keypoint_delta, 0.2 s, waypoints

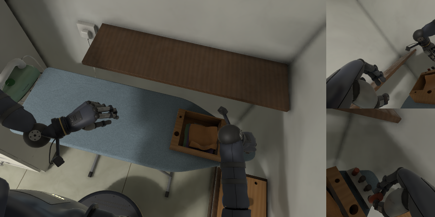R 354 834 286, 0 100 0, 98 0 21, 12, tips 15 32 124, 23 58 125, 6 60 125, -10 43 56, -22 41 51. L -132 685 318, 66 67 34, -59 74 -31, 24, tips 15 -27 124, 23 -67 125, 7 -66 125, -10 -40 66, -21 -39 60. Base. Camera 1833, 6 88 47, 100 -7 0

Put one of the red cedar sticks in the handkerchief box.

R484500508512500503488500498t501513496i498492497m500494498r500500500l501499500 L500500500502497501497503499t500500500i500500500m500500500r500500500l500500500 B500500500
